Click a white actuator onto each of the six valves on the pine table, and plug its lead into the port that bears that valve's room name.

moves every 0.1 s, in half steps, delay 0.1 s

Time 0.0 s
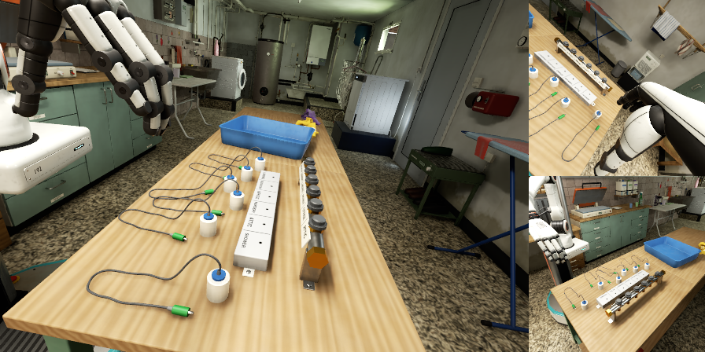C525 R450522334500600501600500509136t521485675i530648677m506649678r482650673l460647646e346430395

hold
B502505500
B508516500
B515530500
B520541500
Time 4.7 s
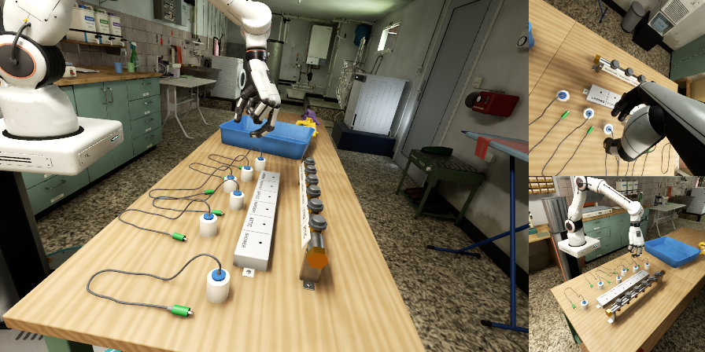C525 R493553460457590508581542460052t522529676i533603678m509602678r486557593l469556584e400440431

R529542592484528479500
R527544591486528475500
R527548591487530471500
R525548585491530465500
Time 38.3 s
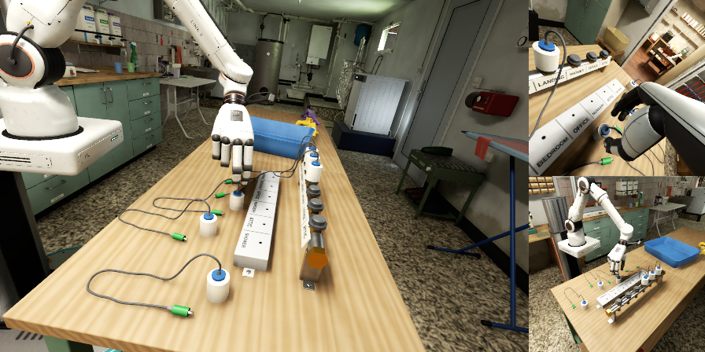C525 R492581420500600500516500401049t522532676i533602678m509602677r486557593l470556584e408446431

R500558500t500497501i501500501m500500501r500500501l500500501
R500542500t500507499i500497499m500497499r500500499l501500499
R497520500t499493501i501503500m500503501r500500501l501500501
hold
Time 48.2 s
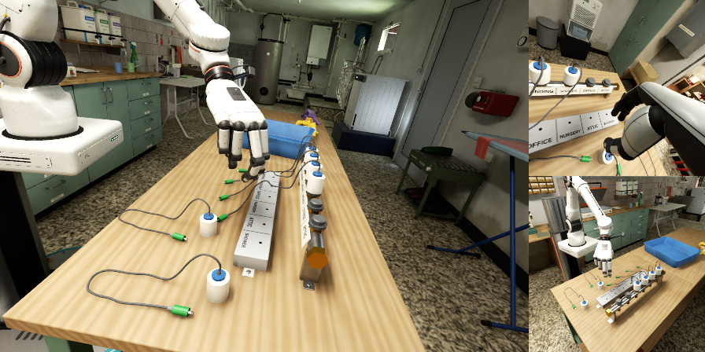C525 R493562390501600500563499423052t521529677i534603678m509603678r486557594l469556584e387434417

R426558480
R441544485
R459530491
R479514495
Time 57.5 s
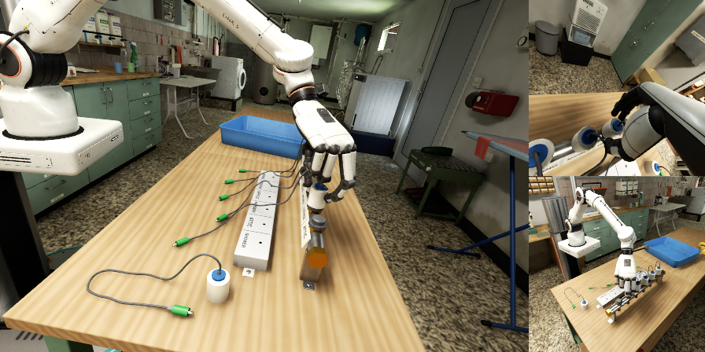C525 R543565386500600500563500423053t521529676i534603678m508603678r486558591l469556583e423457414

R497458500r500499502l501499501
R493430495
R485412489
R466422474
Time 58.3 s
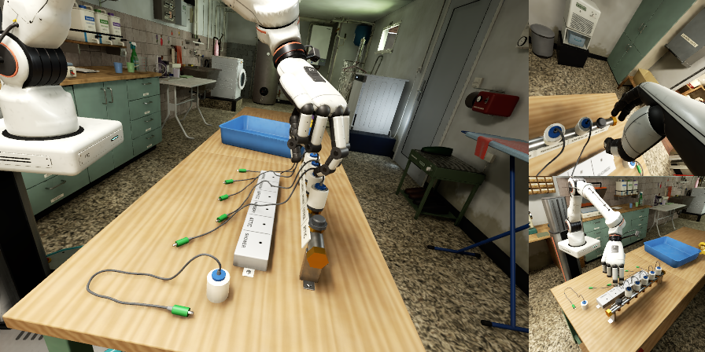C525 R529546374501600500563500423053t521529676i534603678m508603678r486557593l470555584e409446411

R420530432
R424544433
R430554439
R431560441
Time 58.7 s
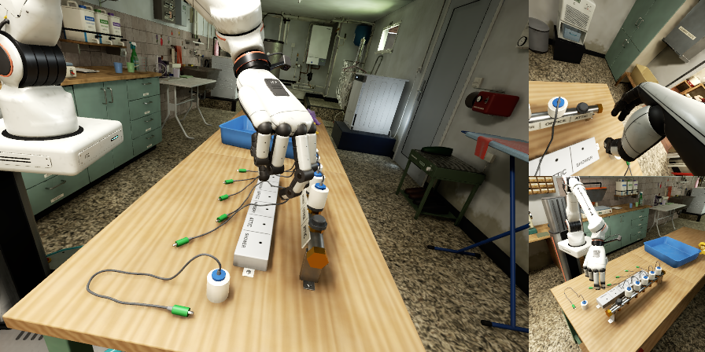C525 R511556357501600500564500423053t521529676i534603678m508603678r486557593l470555584e399440406

R432564442
R436562447
R439560450
R451548458
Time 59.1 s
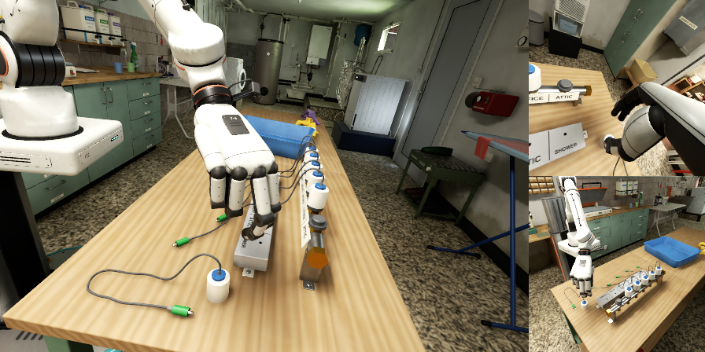C525 R497570345500600501563500423052t521529676i534603678m508603678r486557593l470555584e398441401

R464536468
R477520483
R489506494
hold
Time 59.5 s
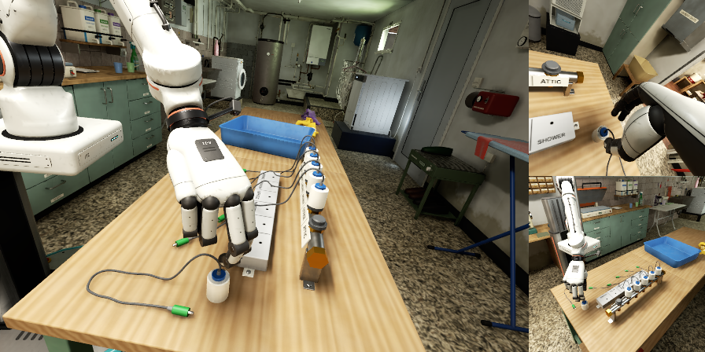C525 R492575340501600500563500423052t521529676i534603678m508603678r486557593l470555584e398441398

hold
hold
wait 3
R500496500
hold
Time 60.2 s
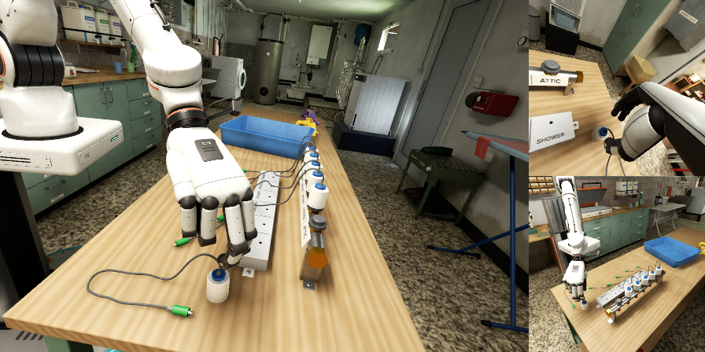C525 R492575340500600500563500423052t521529676i534603678m508603678r486557593l470555584e398441398

hold
hold
R501522501t501502500i500499500
R501548501t501510499i500495499m500496499r500500498l500501498
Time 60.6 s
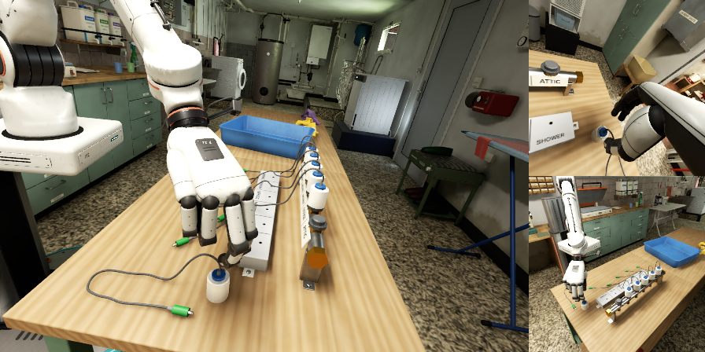C525 R492575340500600500563500422052t521529676i534603678m508603678r486557593l470555584e398441398

R501568501t500503500i500497500m501497500r500500501l500500501
R501570501t501513498i499493499m500493499r500500499l500500499
R501558501t500497501i500500501m500500501r500500501l501500501
R499542501t500507499i500497500m500497499r500500499l501500499
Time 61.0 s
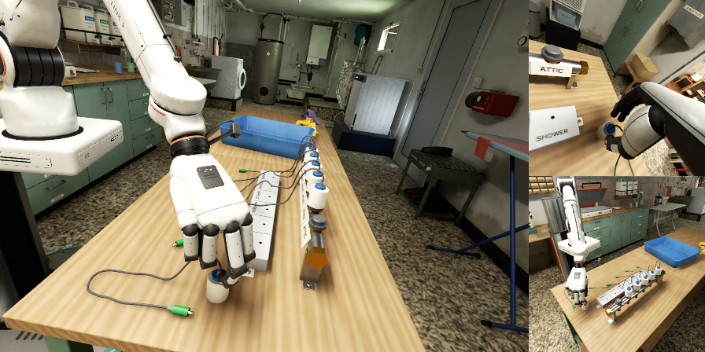C525 R493588341500600500563500423041t522536676i533599677m509599677r486557593l469555584e405447394

R500518500t499493502i501503501m500503501r500500501l500500501
Rt499495501l500500501
Rt500493501
Rt500503500i500497500m500498500
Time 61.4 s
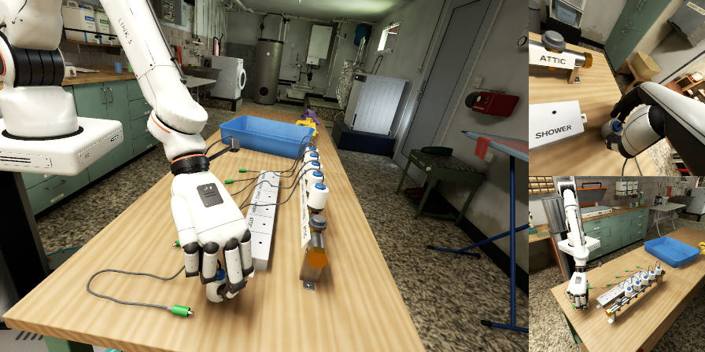C525 R493594341500600500563500422045t521534677i534600678m509600678r486557594l470556584e409450393

Rt500506500i500490500m500491500
Ri500494500m500489500
Rt500505500i500494500m501500500
Rt501511497i499495498m500497498r500500499l500500499
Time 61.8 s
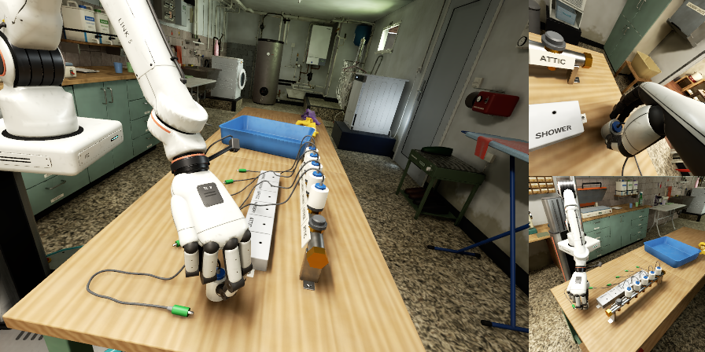C525 R493594341500600500563500422036t521537677i534592678m509595679r486557594l470556585e408449393

Rt503533489i498485495m499487494r500501496l500500497
Rt505547481i496477492m499476490r500500496l501501496
Rt504539486i497480494m499479492r500500496l501501496
Rr500500496l501501496
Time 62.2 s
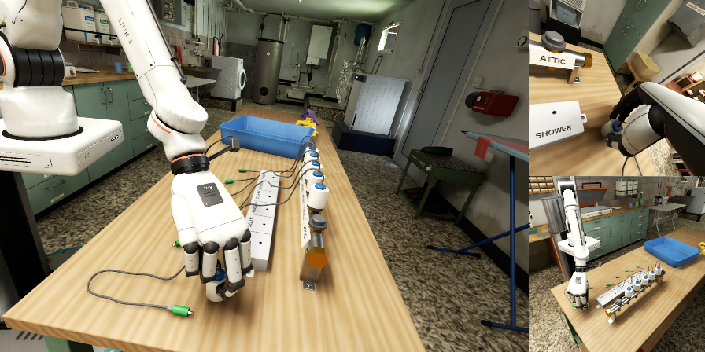C525 R493594341500600500563500422031t521541676i534591678m509596678r486558590l470556582e409450393

Rr500500496l501501497
Rt504536487i497482494m499480492r500501496l501501497
Rt504534488i497483494m500482493r499501496l500501497
Rt503533489i497484495r499501496l500501497
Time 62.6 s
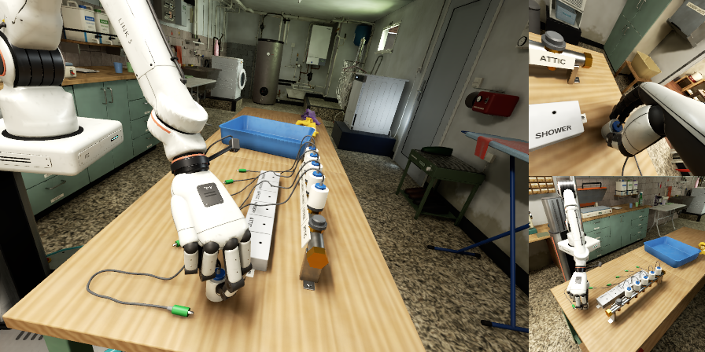C525 R493594341500600500563500422031t521540676i534591678m508595678r486558586l470557577e409450393

R497494500t503532490i498484495m500483494r499501496l500501497
R497474500t503531490l500501497
R499448501i498485495r500502498
R497424503t503533489i497484495
